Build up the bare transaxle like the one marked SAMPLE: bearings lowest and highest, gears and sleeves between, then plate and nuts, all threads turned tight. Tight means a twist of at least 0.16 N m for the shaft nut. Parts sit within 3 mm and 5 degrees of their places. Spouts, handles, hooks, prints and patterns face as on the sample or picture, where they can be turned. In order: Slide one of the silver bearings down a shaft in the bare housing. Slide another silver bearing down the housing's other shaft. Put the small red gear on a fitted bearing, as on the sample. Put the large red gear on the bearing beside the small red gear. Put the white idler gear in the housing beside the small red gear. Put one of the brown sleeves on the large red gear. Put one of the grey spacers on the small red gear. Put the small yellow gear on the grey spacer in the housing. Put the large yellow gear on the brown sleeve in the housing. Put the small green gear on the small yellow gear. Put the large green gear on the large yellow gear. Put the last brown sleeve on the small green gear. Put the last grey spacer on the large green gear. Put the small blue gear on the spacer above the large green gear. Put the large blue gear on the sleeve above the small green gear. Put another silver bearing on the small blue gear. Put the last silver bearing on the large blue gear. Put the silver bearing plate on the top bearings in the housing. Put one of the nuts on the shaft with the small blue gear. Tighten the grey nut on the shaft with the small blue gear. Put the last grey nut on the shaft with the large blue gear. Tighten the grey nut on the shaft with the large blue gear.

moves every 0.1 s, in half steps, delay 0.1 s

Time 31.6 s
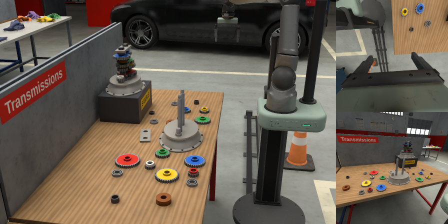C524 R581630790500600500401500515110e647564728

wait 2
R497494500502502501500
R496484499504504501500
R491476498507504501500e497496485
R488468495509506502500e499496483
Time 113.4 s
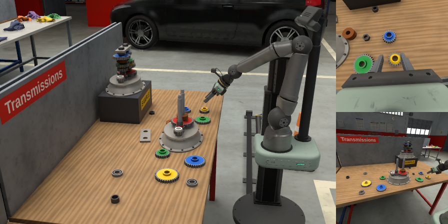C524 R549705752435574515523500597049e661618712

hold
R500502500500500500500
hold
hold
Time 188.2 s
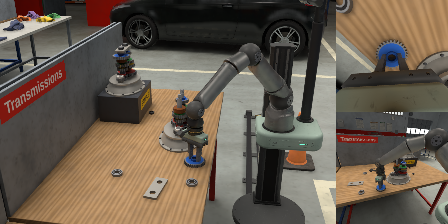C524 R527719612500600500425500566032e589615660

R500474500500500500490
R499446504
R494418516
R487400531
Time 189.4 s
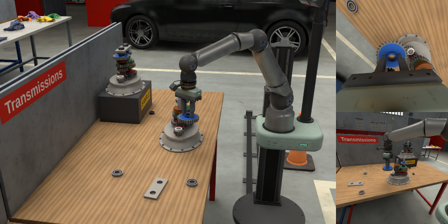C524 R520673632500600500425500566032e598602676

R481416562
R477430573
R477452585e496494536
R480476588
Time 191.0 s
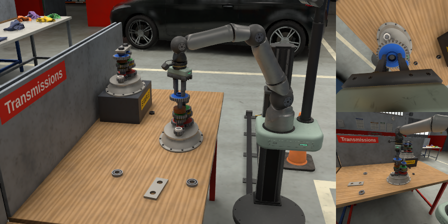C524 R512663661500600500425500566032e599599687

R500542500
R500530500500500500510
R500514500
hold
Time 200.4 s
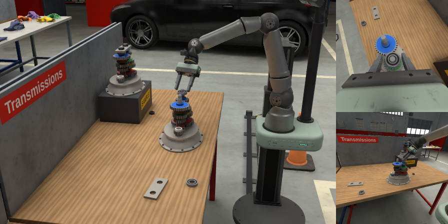C524 R515662678470579446412500548054e619591713

R499502502530500483500
R502502501530500483500
R502502501530500483500
R500500503530500483500
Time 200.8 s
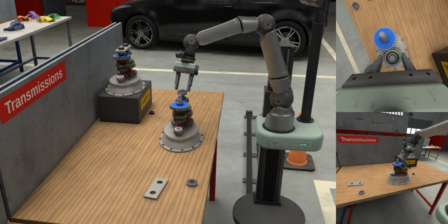C524 R515663678481592466412500548054e615592712

R500500503530500483500
R502500504530500483500
R503500503530500483500
R502500501526500485500
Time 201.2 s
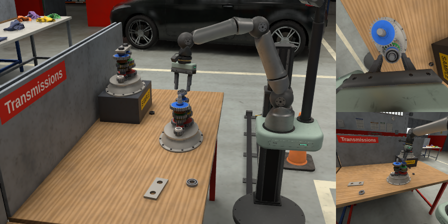C524 R515662679493599488413500548054e607594709

R500500500519500490500
R500500500510500495500
hold
hold
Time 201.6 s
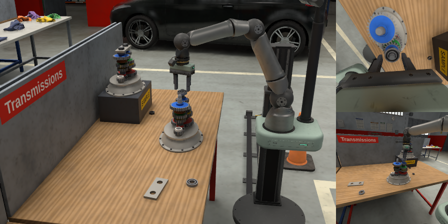C524 R515662679500600500413500549054e601597707

R500500500500500500474
hold
hold
hold
hold
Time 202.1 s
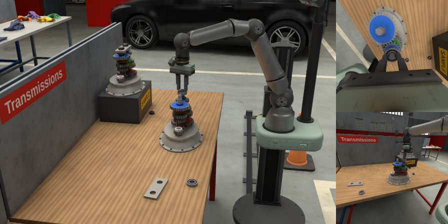C524 R515662679500600500413500549028e601597707

hold
R500510500
R500522500e495504509
R500526500
R500526500
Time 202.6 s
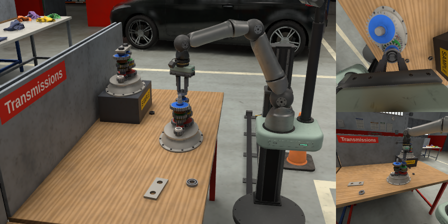C524 R515664679499600500413499549028e601597708

R500538500
R500546500
R499550502
R499548502
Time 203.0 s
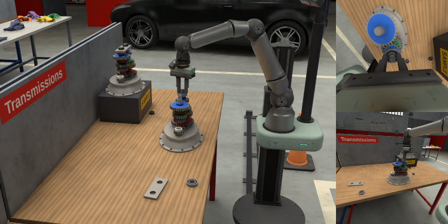C524 R515667679498600500413499549028e601597708

R500544500
R500542500
hold
R500540500
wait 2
R500514500
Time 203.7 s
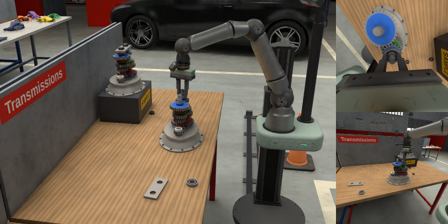C524 R515668679498600500413498549028e601597708

R497488497
R495454485
R492428464500500500533
R483452433
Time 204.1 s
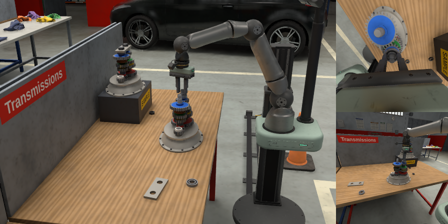C524 R515664678500600500413500549028e600597707

R479490411
R481516399
R488526400e453528465
R492534401500502500500
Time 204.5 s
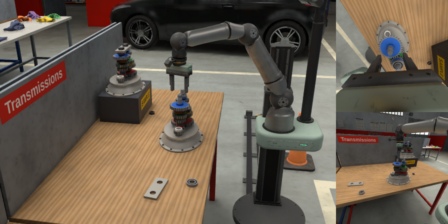C524 R511659660500600500413500549061e592602700

R498538404
R507542406
R511544407499502502500
R514546410
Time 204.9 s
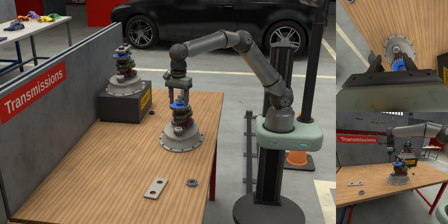C524 R511667638500600501413500550061e584608691

R516550408
R516550411
R516550411500502500500e478536452
R516550411
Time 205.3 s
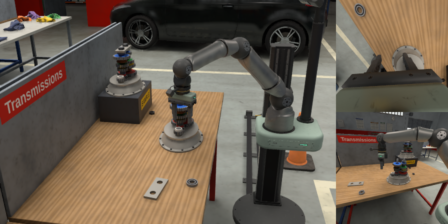C524 R514678618500600500414500550061e580614680

R516550411
R516548411
R514548410499502502500
R514548407
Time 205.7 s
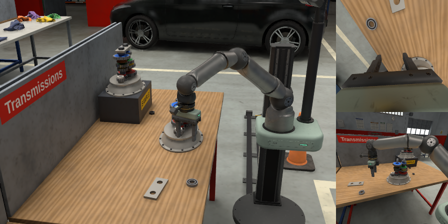C524 R518689598500600501414500551061e576623667

R514548410498502499500
R513556414
R511562423
R509560447
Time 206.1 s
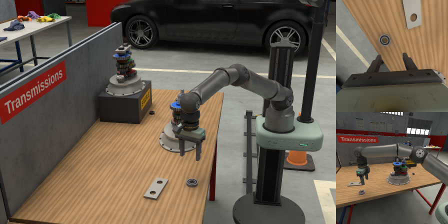C524 R521700578501600500415500553061e575638651

R503550471499502502500
R501530490
R500512497
hold
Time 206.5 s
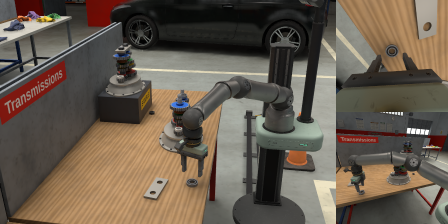C524 R523711570500600500415500553061e576647644

R500500500
hold
hold
R500516500
R500534500
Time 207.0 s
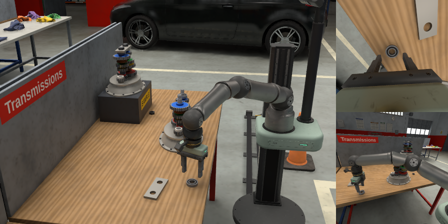C524 R523711570500600500415500553061e576647644

R500542500
R500538500
R500532500
R500524500
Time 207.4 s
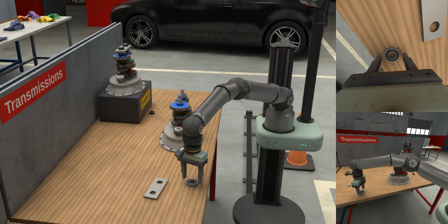C524 R523719570500600500415500553061e575649644

R500514500
R500504500
hold
R500498500500500500460
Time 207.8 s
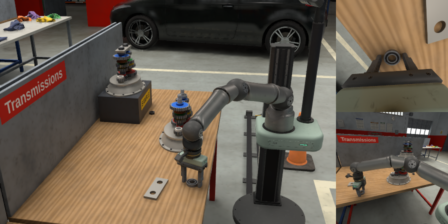C524 R522723570500600500415500553061e574650644

R500500500500500500460
R501500498500500500460
R501500498500500500490
R500496500500500500490
